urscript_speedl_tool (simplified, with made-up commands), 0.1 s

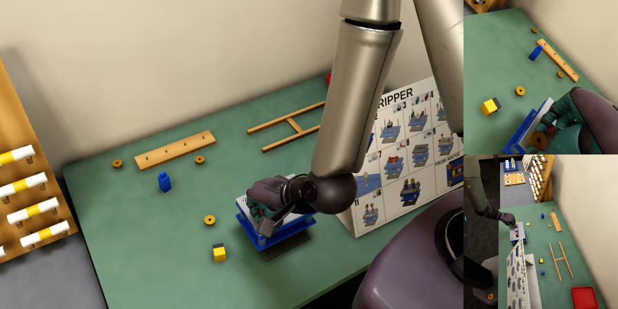R 63 681 450, 1 100 0, -64 1 77, 9, tips 16 29 124, 16 63 125, 6 44 72, -10 40 65, -21 39 59. Camera 807, 0 73 68, 100 0 0

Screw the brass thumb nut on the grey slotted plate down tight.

speedl(in_tool([0.000, 0.000, 0.000, 0.00, 0.00, 0.00]), a=5)
rq_move(255)
set_thumb([-0.013, -0.078, 0.033])
set_index([-0.016, 0.069, 0.043])
set_middle([0.000, 0.001, -0.014])
set_ring([0.000, 0.000, 0.000])
set_little([0.006, -0.007, -0.016])
